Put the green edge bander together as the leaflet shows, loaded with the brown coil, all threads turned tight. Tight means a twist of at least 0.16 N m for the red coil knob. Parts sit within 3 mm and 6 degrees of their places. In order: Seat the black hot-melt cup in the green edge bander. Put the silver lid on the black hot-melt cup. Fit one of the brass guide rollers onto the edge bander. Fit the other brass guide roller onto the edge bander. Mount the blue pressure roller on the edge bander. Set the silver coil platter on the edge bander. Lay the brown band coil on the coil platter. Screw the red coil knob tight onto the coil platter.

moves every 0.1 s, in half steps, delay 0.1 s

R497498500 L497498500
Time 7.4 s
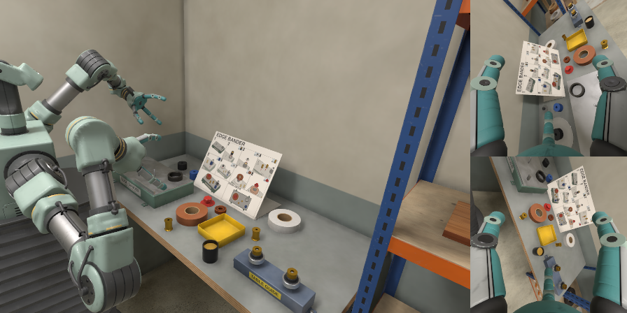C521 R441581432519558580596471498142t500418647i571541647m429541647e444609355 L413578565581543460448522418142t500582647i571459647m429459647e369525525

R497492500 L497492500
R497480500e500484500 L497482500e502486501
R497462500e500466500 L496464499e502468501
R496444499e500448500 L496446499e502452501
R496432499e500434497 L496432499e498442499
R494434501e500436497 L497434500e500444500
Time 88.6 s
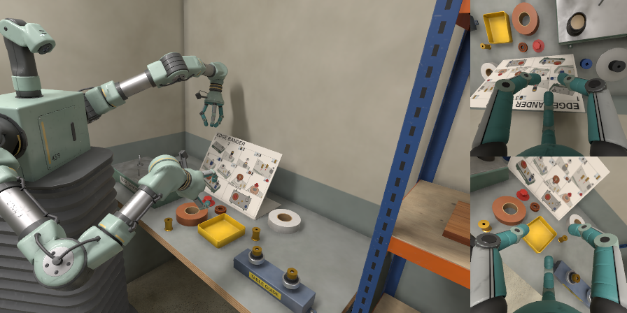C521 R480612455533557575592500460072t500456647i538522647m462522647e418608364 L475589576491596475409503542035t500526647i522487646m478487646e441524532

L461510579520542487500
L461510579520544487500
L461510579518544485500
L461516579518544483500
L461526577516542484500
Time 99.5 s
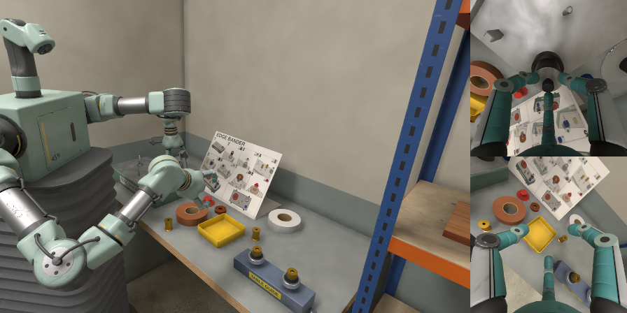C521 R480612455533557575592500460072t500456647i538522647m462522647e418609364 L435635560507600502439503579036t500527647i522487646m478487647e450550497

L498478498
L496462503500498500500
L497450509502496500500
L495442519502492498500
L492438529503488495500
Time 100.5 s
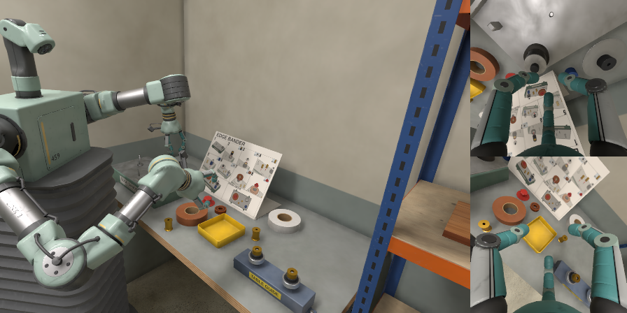C521 R480612455533557575592500460072t500456647i538522647m462522647e418609364 L433619568510599506431503572037t500527647i523487647m477487647e448538502

hold
hold
hold
hold
B503496501
B507489502
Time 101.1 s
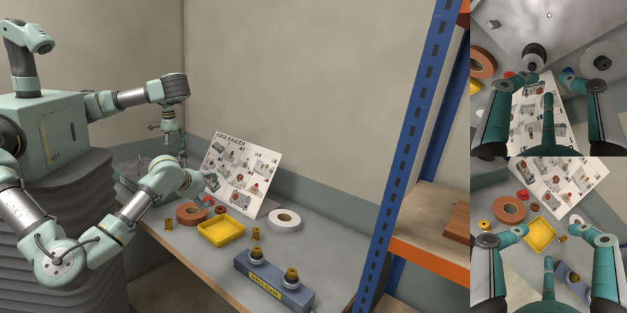C521 R480612455533557575592500460072t500456647i538522647m462522647e418609364 L433618568510599506430503571037t500527647i523487647m477487647e448537502

B513481504
B518473505
B524466507
B529459508
B533454509
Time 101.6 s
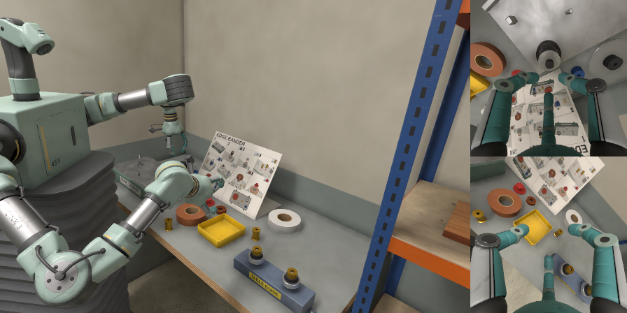C521 R488612442531557576592500462072t500456647i538522647m462522647e428609350 L439618555510599506428503570037t500527647i523487647m477487647e455537488

B536449510
B539445511
B541442512
L498496498 B542440512
B543439512
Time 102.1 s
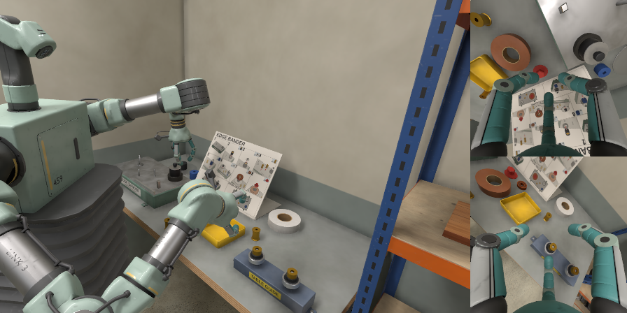C521 R506612418528557577594500465072t500456647i538522647m462522647e450609324 L452618529510599506426503567037t500527647i523487647m477487647e471538464

B543439512
B542440512
B540443511
B538446510
B534451510
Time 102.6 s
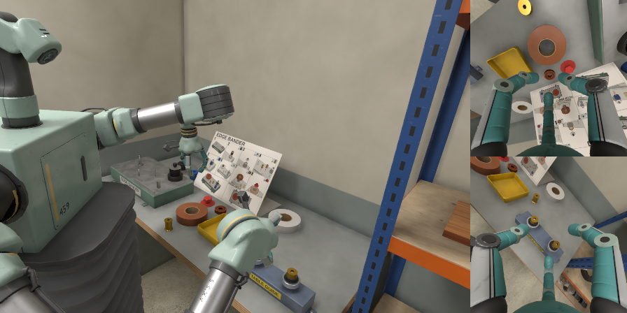C521 R526612393525557578595500469072t500456647i538522647m462522647e473609296 L468618501509599507423503564037t500527647i523487647m477487647e489537438

B530456509
B526463508
B522469506
B516477505
B511484503
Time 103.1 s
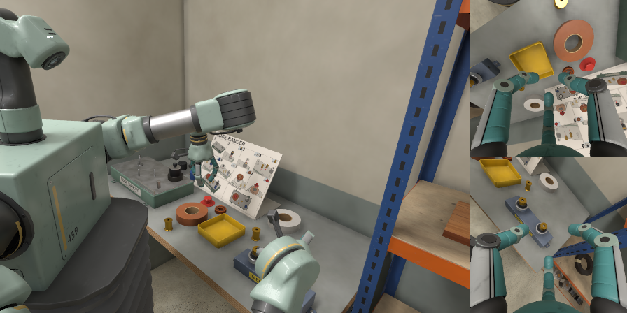C521 R538612378523557579596500472072t500456647i538522647m462522647e488609281 L477618485509599507421503562037t500527647i523487647m477487647e500537422

hold
hold
hold
hold
hold
